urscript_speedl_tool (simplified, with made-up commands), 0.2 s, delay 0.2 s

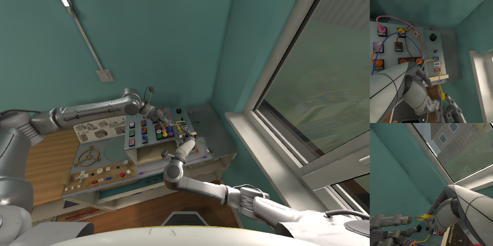R -20 512 394, -34 22 92, 91 -17 38, 2, tips 16 36 135, 17 59 135, 7 49 69, -11 46 61. L -72 496 421, 79 46 -41, 12 -77 -63, 22, tips 14 -24 134, 16 -77 135, 7 -47 80, -11 -43 71. Base. Head 0 49. Camera 1637, 0 75 66, 100 0 0

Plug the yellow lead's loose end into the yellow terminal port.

right: speedl(in_tool([0.000, 0.000, 0.000, 0.00, 0.00, 0.00]), a=5)
right: rq_move(255)
right: set_thumb([0.000, 0.000, 0.000])
right: set_index([0.000, 0.000, 0.000])
right: set_middle([0.000, 0.000, 0.000])
right: set_ring([0.000, 0.000, 0.000])
left: speedl(in_tool([0.000, 0.000, 0.000, 0.00, 0.00, 0.00]), a=5)
left: rq_move(201)
left: set_thumb([0.000, 0.000, 0.000])
left: set_index([0.000, 0.000, 0.000])
left: set_middle([0.000, 0.000, 0.000])
left: set_ring([0.000, 0.000, 0.000])
set_base([0.000, 0.000, 0.00])
set_head([0.00, 0.00])
